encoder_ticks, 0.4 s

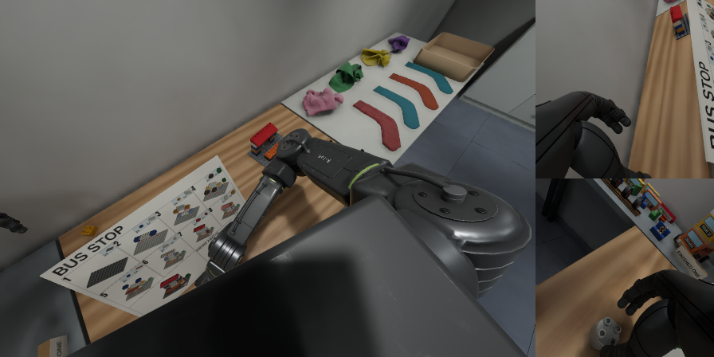R joints 60 9 -118 116 40 -42 13, 162 110 43, 0 0 -100, -36 93 0, 44, tips 13 11 105, 20 68 105, 6 67 105, -8 34 56, -18 33 50. L joints 124 106 -112 124 98 -68 -15, 379 382 315, 0 0 -100, -83 56 0, 55, tips 13 -5 104, 20 -73 106, 5 -73 106, -8 -34 55, -17 -33 50. Torso joints 765. Base. Camera 112 -27 659, 45 -23 -86, -45 -90 0
2733,2146,702,3372,2505,1576,2198,44,13,11,105,20,68,105,6,67,105,-8,34,56,-18,33,50,3454,3254,778,3460,3163,1275,1876,55,13,-5,104,20,-73,106,5,-73,106,-8,-34,55,-17,-33,50,765,0,0,2048

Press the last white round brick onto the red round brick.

2697,2152,694,3330,2491,1597,2167,44,13,11,105,20,67,105,6,67,105,-8,34,56,-18,33,50,3454,3254,778,3459,3163,1275,1875,56,13,-4,104,20,-72,105,5,-73,106,-8,-34,55,-18,-33,49,765,0,0,2048
